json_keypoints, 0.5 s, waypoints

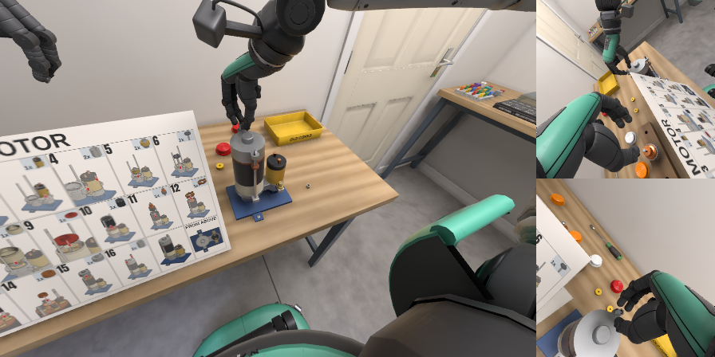R 466 -124 221, -1 0 -100, 95 31 -1, 15, tips 15 32 124, 24 62 125, 6 62 125, -10 40 66, -22 39 59. L 495 163 327, 1 1 -100, -1 100 1, 36, tips 15 -21 124, 24 -73 125, 6 -72 125, -10 -40 66, -22 -39 59. Base. Camera 136 -33 422, 60 -30 -74, -39 -92 5
{"right": {"points": [466.8, -124.1, 340.7, 449.0, -129.6, 220.9, 482.5, -118.5, 220.6], "thumb": [15.3, 31.8, 124.2], "index": [23.9, 62.0, 125.2], "middle": [6.5, 62.1, 125.1], "ring": [-9.8, 40.2, 65.9], "little": [-21.7, 39.3, 59.2]}, "left": {"points": [494.0, 162.5, 446.5, 494.5, 191.3, 326.7, 495.2, 134.9, 326.4], "thumb": [15.2, -21.1, 124.0], "index": [23.8, -72.6, 125.1], "middle": [5.8, -72.3, 125.3], "ring": [-9.9, -39.7, 65.7], "little": [-21.7, -38.6, 59.5]}, "base": [0.0, 0.0, 0.000]}

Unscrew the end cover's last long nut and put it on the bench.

{"right": {"points": [467.5, -122.6, 340.2, 454.1, -109.5, 220.4, 478.5, -135.2, 220.1], "thumb": [15.4, 32.2, 124.3], "index": [23.9, 61.5, 125.3], "middle": [6.5, 62.6, 125.1], "ring": [-9.9, 40.3, 66.0], "little": [-21.5, 39.3, 59.2]}, "left": {"points": [494.7, 162.3, 446.5, 495.0, 191.1, 326.5, 496.1, 134.2, 326.4], "thumb": [15.2, -20.5, 124.4], "index": [23.8, -72.1, 125.2], "middle": [5.8, -72.5, 125.4], "ring": [-10.0, -39.8, 65.9], "little": [-21.3, -38.8, 60.3]}, "base": [-0.7, -1.1, -0.001]}
